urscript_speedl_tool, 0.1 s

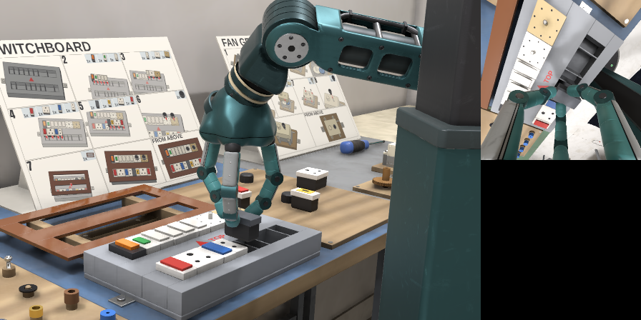R 5 266 819, 0 100 0, 77 0 -63, 21, tips 0 -17 151, 18 10 151, -16 9 151. Base. Camera 340, 1 23 97, 100 -4 0

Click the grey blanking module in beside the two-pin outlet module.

speedl(in_tool([0.004, -0.004, 0.041, 0.00, 0.00, 0.00]), a=5)
rq_move(244)
set_thumb([0.000, 0.000, 0.000])
set_index([0.000, 0.000, 0.000])
set_middle([0.000, 0.000, 0.000])
set_base([0.000, 0.000, 0.00])
